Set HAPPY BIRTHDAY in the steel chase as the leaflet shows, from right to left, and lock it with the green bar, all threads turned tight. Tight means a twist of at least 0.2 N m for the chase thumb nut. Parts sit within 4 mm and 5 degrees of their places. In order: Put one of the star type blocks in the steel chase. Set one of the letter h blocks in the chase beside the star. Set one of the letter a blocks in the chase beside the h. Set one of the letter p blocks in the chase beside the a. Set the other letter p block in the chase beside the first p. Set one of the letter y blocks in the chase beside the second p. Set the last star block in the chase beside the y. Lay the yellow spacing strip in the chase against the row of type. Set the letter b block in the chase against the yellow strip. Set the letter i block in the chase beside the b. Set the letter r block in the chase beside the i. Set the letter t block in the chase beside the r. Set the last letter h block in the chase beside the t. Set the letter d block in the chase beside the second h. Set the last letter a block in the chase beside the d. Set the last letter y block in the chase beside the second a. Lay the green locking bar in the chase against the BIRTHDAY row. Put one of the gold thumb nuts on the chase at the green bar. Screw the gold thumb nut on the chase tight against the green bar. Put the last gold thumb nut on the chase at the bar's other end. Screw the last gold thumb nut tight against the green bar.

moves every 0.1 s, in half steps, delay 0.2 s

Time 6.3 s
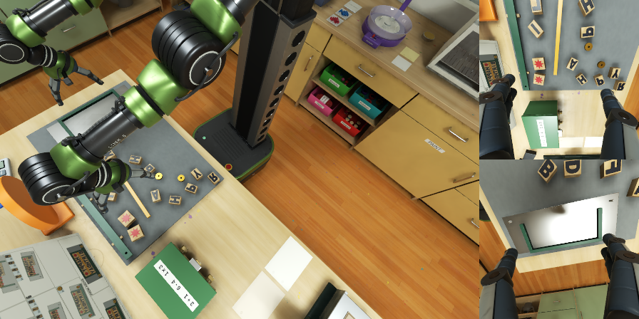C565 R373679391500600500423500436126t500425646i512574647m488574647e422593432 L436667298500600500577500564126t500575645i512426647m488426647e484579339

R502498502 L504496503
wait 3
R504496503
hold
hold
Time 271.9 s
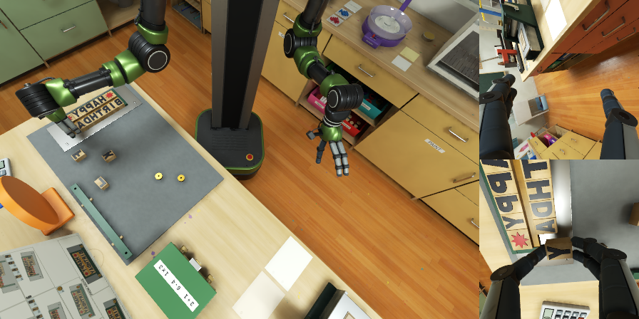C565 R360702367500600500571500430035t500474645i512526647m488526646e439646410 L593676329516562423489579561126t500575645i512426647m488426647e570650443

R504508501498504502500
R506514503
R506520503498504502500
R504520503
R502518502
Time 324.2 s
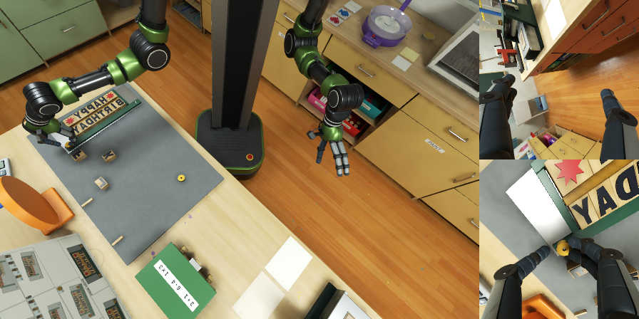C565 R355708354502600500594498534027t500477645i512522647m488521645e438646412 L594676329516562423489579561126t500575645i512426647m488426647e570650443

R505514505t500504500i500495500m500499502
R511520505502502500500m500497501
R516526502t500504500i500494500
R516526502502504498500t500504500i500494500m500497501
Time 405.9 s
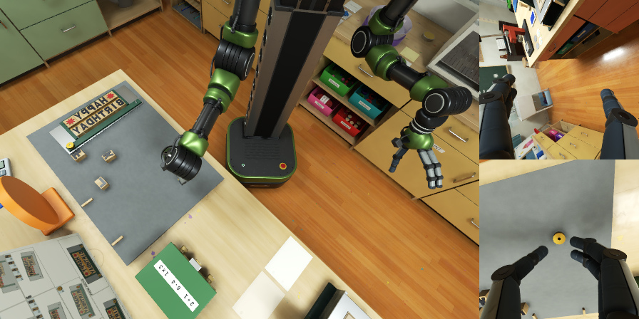C565 R464703326500600500563500422034t500474645i512525646m488525647e507628391 L649657315516562423489579561126t500575645i512426647m488426647e626632429

R498538502
R500542502
R500538502
R500534502
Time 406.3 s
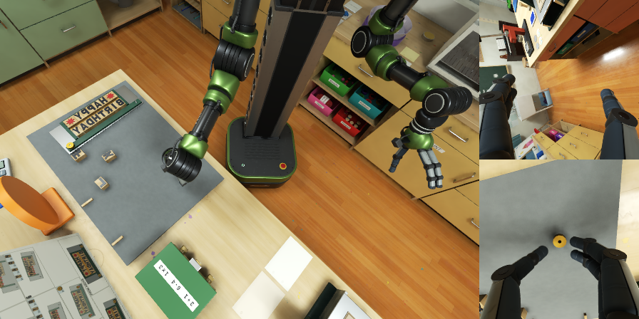C565 R464707326500600500563500422034t500474645i512525646m488525647e507628390 L649657315516562423489579561126t500575645i512426647m488426647e626632429

R500524502
R500518502
hold
hold
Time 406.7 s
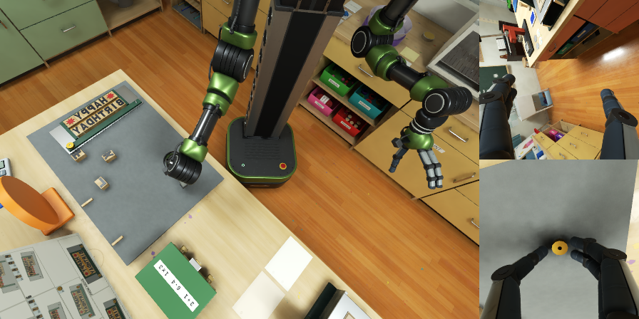C565 R464713326500600500563500422034t500474645i512525646m488525647e506627387 L649657315516562423489579561126t500575645i512426647m488426647e626632429

hold
Rt500504500i500497500m500496500
R500500500i500496500m500495500
Rt500504500
Rt500504500i500496500m500495500
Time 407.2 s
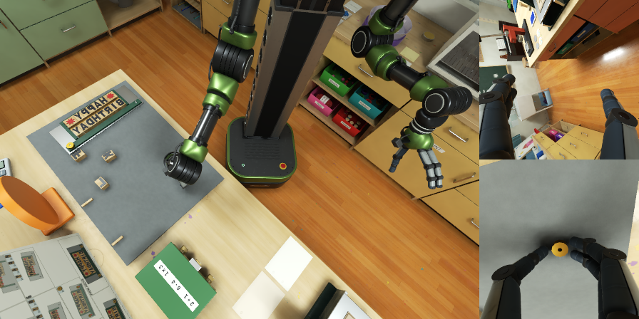C565 R464714326500600500563500422031t500476645i512524646m488524647e506627387 L649657316516562423489579561126t500575645i512426647m488426647e626632429

Rt500504500i500496500m500495500
Rt500504500i500496500m500495500
Rt500505500i500496500m500495500
Ri500496500m500495500
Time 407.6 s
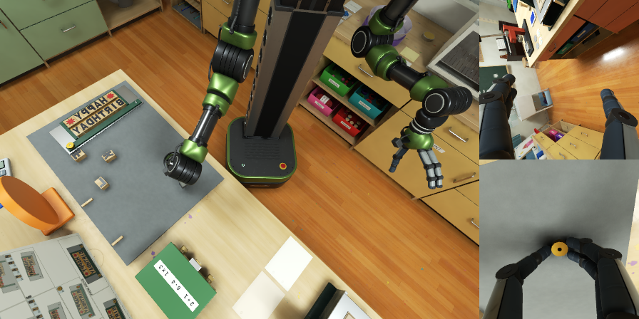C565 R464714326500600500563500422022t500480645i512519646m488519647e506627387 L649657316516562423489579561126t500575645i512426647m488426647e626632429

R502502502500500498500t500501500i500496500m500495500
R502502502t500503499i500499500m500498499
R502500502t500507497i500497498m500496498
Rt500510496i500495498m500495497
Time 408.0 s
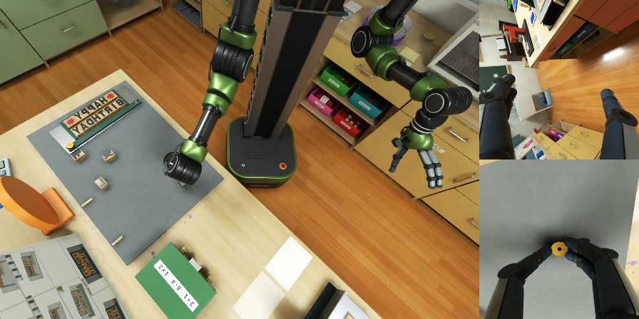C565 R464714326500600500563500422018t500481646i512516647m488516647e506627387 L649657316516562423489579561126t500575645i512426647m488426647e626632429

hold
Rm500494498
Rt500507498i500494498
hold
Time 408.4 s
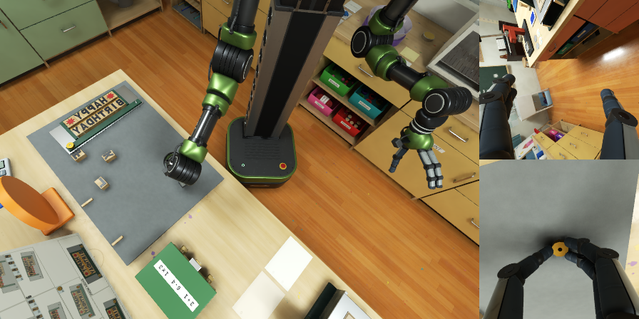C565 R464714326500600500563500422016t500483644i512516646m488515646e506627387 L649657315516562423489579561126t500575645i512426647m488426647e626632429

hold
R500490502
R500478502
R500464502
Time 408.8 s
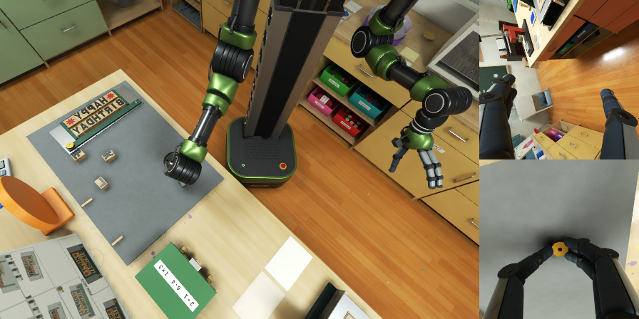C565 R464714326500600500563500422016t500483645i512516646m488515646e506627387 L649657315516562423489579561126t500575645i512426647m488426647e626632429

R501456504
R492456515500498500500
R482460531500492500500
R463472557500484500500
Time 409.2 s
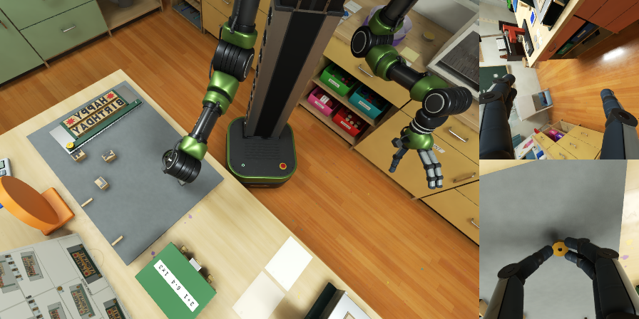C565 R464708326500600500563500422016t500483645i512516646m488515646e506627389 L649657315516562423489579561126t500575645i512426647m488426647e626632429

R444482584500478502500
R429490606500470502500
R421494621500466502500
R415498628500464502500
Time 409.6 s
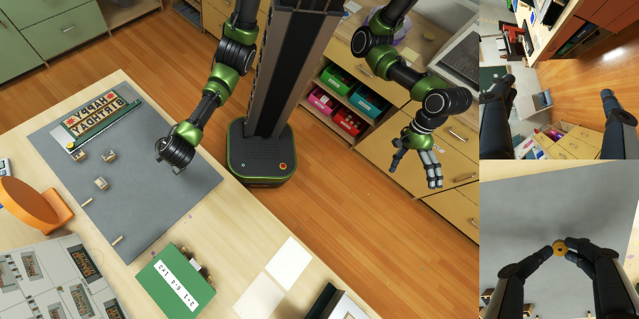C565 R457704336500600500570500429016t500483645i512516646m488515646e508630397 L649657315516562423489579561126t500575645i512426647m488426647e626632429

R414500630500464502500
R413500628500464502500
R413498628500464502500
R414498630500464502500
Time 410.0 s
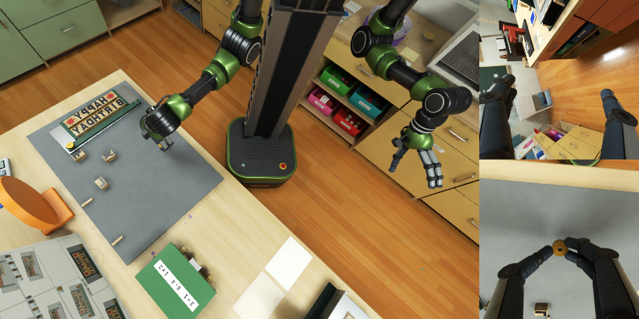C565 R442703358501600500584499446016t500483645i512516646m488515646e513632410 L649657316516562423489579561126t500575645i512426647m488426647e626632429

R414498630501464504500
R412498630501462504500
R414500630501464504500
R417500623500464502500
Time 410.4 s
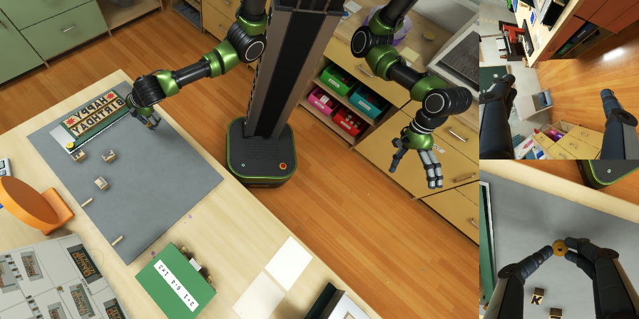C565 R427703379501600500594499465016t500483645i512516646m488515646e517632415 L649657315516562423489579561126t500575645i512426647m488426647e626632429

R422498615500468502500
R433496595500474502500
R449496575500480502500
R470496546
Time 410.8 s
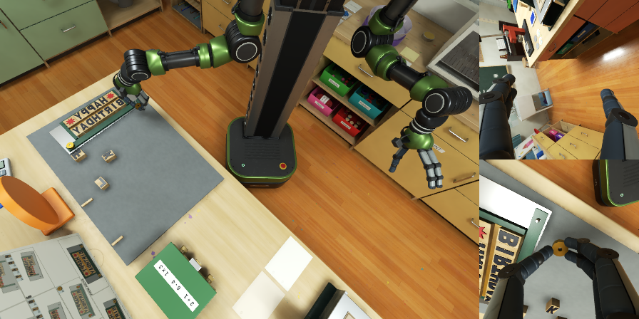C565 R413703400501600499599499485016t500483645i512516646m488515646e514632415 L649657316516562423489579561126t500575645i512426647m488426647e626632429

R487498522500494502500
hold
hold
hold
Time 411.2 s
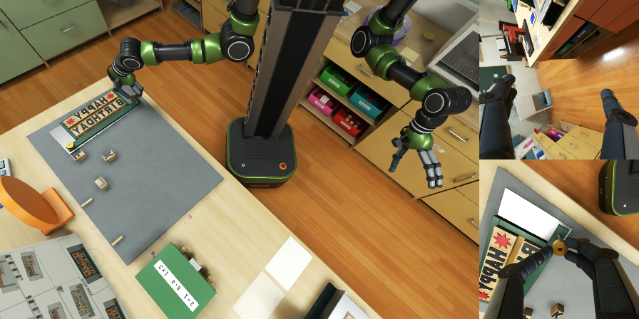C565 R407703407500600499600500492015t500483645i512516646m488515646e509632415 L649657316516562423489579561126t500575645i512426647m488426647e626632429

R503506508
R502512514502498500500
R502520514
R501524510
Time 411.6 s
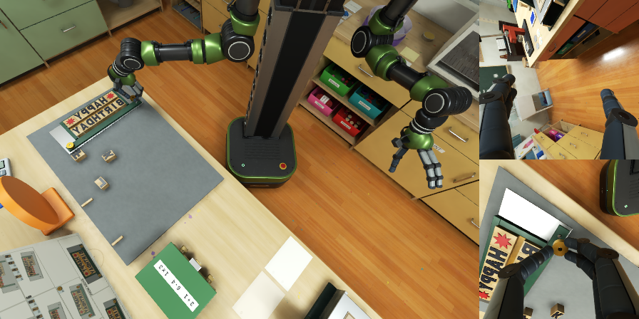C565 R407704408500600500600500492015t500483645i512516646m488515646e509632415 L649657315516562423489579561126t500575645i512426647m488426647e626632429

R503520506
R502514504
R502508502
R500506500
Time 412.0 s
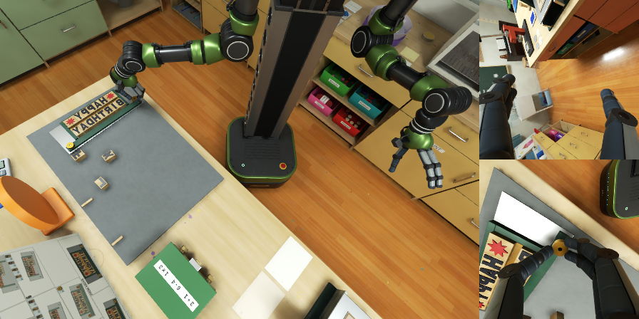C565 R408707409500600500600500493015t500483645i512516646m488515646e509632415 L649657316516562423489579561126t500575645i512426647m488426647e626632429

R500506500
R500506502
R502506502i500493497
R502502502
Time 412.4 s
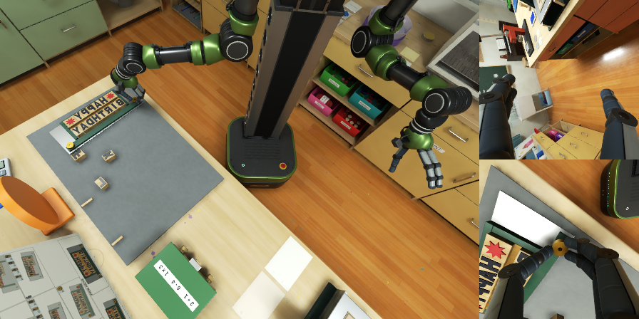C565 R407709409500600501600500493015t500483645i512516646m488515646e508632415 L649657316516562423489579561126t500575645i512426647m488426647e626632429

hold
hold
R502500502498534500500
R500502502498568500500
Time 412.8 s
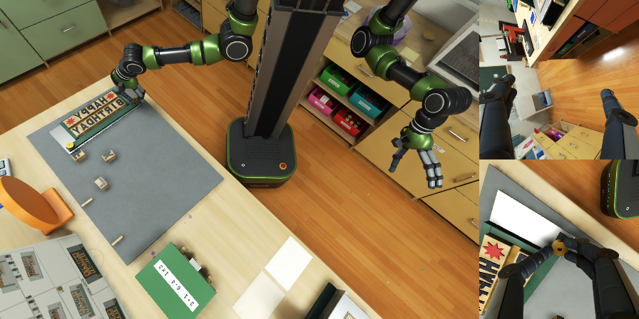C565 R407710409500600501600500493015t500483645i512515646m488514646e508632415 L649657315516562423489579561126t500575645i512426647m488426647e626632429

R501502504500598500500
R501502504500618500500
R501500504500632500500
R501500504500642500500
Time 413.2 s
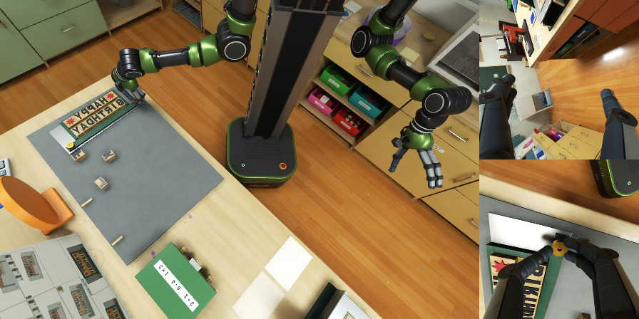C565 R407710409500600500589500455015t500482645i512515645m488514646e506631414 L649657316516562423489579561126t500575645i512426647m488426647e626632429

R501500504502644500500
R501500504502644500500
R502500504502644500500
R502500504500644498500
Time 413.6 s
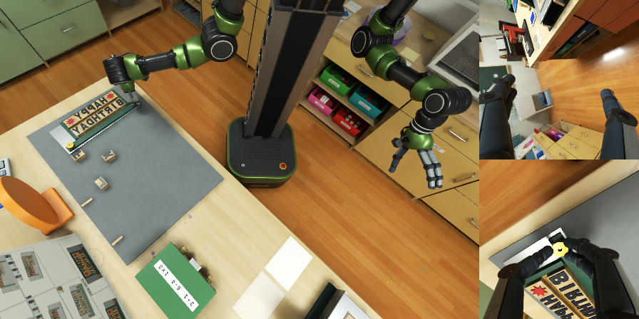C565 R408710410499600499527500404015t500483645i512515645m488515646e495629411 L649657315516562423489579561126t500575645i512426647m488426647e626632429

R502500504498644498500
R502500504498644498500
R502500504498646498500
R502500502498646498500
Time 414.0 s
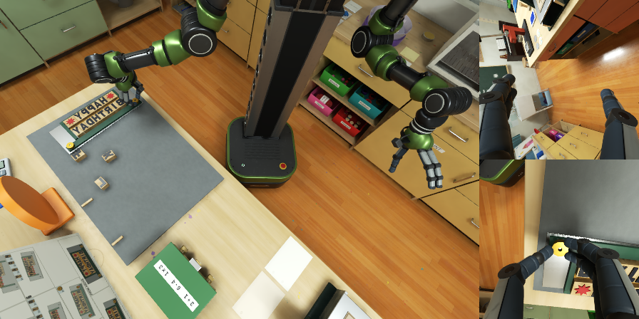C565 R408710410499600500444499417015t500483645i512516645m488515646e480624409 L649657315516562423489579561126t500575645i512426647m488426647e626632429

R502500502498646498500
R502500502496644501500
R502500502496644501500
R502500502496644501500
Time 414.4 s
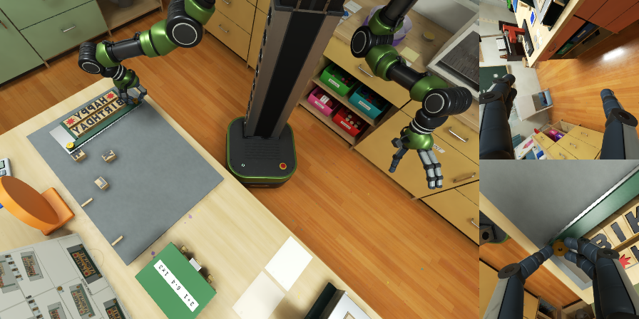C565 R408710410499600501401499488015t500483645i512516645m488515646e470619412 L649657315516562423489579561126t500575645i512426647m488426647e626632429

R502500502496646501500
R502500500496646502500
R502500500496646502500
R500500500496646502500
